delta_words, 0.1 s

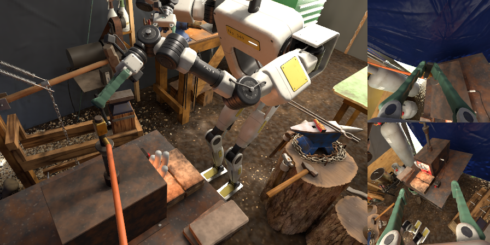R -78 529 1055, -11 61 -78, -98 8 20, 124. L -216 454 562, -51 40 -76, -47 61 64, 15. Camera 1035, 4 68 73, 100 -5 0

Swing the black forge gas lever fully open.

R right 0 L right 5 up 7 near 7 tipaway 7 tipleft 6 close 15
